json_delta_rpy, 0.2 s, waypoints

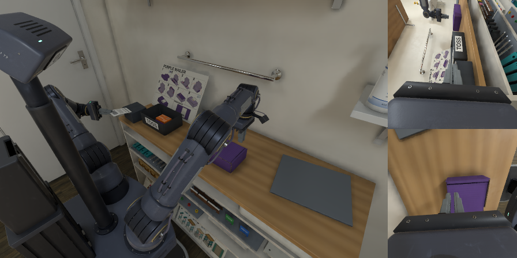R 560 -215 898, 3 0 -100, -100 -4 -3, 8. L 290 518 876, 61 -79 -7, -4 5 -100, 0. Base. Camera -60 -539 1433, 58 58 -58, 69 -72 -3

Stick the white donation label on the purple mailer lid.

{"right": {"position": {"x": 0.7, "y": -0.4, "z": -0.6}, "grip": 0.08}, "left": {"position": {"x": -15.5, "y": -44.7, "z": 20.1}, "rotation": {"roll": 0.0, "pitch": 0.1, "yaw": 0.0}}, "base": {"forward": 0.1, "left": 0.2, "turn_left": 0.0}}
